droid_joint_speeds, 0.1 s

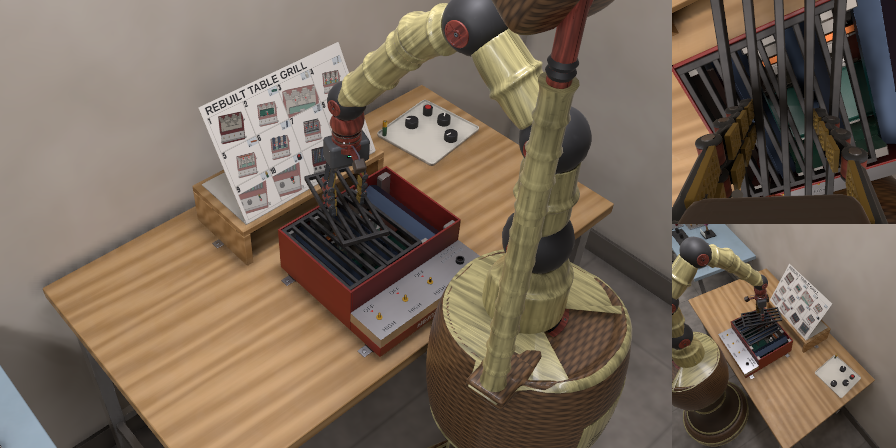R joints 2 3 38 101 1 38 23, 515 -16 229, 0 1 -100, -44 -90 -1, 59. Torso joints 293. Base. Camera -389 1013 1503, 48 -53 -70, -74 -67 0

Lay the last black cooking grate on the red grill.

[0.54, -0.05, 0.11, 0.14, -0.04, -0.22, -1.18, 0.63, 0.000, 0.000, 0.000, 0.00]
